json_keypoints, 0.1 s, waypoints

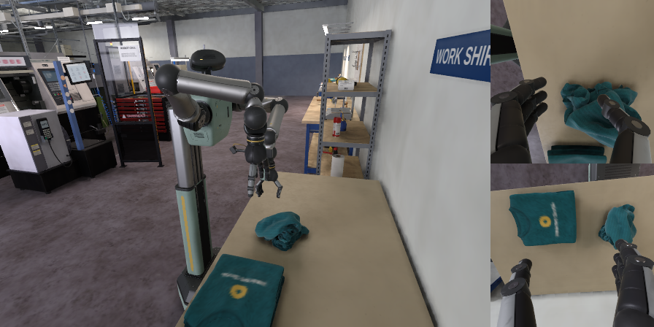R 458 -508 420, 0 0 -100, 0 100 0, 126, tips 0 -75 145, 23 74 147, 0 74 147, -23 74 147. L 414 -106 162, 0 0 -100, 99 -10 0, 80, tips 0 50 145, 23 -48 147, 0 -48 147, -23 -48 147. Base. Camera 686 -1312 822, -29 88 -36, 95 30 -3
{"right": {"points": [458.7, -507.8, 540.2, 458.5, -580.7, 420.0, 458.4, -434.6, 420.3], "thumb": [0.0, -75.3, 145.1], "index": [23.0, 73.6, 146.7], "middle": [0.0, 73.6, 146.7], "ring": [-23.0, 73.6, 146.7]}, "left": {"points": [414.3, -106.0, 282.0, 463.6, -111.3, 161.8, 364.1, -101.3, 162.2], "thumb": [0.0, 49.8, 144.7], "index": [23.0, -47.8, 146.5], "middle": [0.0, -47.8, 146.5], "ring": [-23.0, -47.8, 146.5]}, "base": [0.0, 0.0, 0.000]}

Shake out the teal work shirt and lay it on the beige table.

{"right": {"points": [457.7, -508.1, 540.2, 457.5, -581.0, 420.1, 457.5, -434.9, 420.3]}, "left": {"points": [409.0, -111.0, 265.0, 457.8, -111.6, 144.7, 359.0, -110.7, 145.2], "thumb": [0.0, 50.0, 145.5], "index": [23.0, -47.7, 146.4], "middle": [0.0, -47.7, 146.4], "ring": [-23.0, -47.7, 146.4]}, "base": [0.0, -0.1, -0.001]}
